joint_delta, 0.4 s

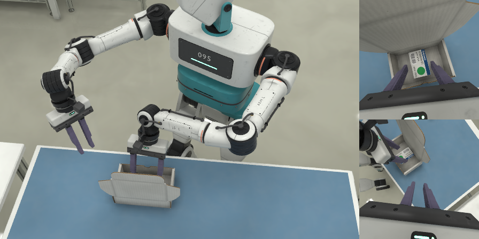R joints 77 38 -50 81 -97 104 -33, 557 -208 197, 11 28 -95, 95 -32 1, 29. L joints 89 4 -99 89 67 -87 108, 498 -22 54, 37 12 -92, 33 -94 1, 79. Torso joints 326. Base. Camera 994 422 1270, -51 -32 -80, -52 86 -1

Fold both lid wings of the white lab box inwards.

R558440421417506494392500 L547580511634493525393445 T501 B500500500
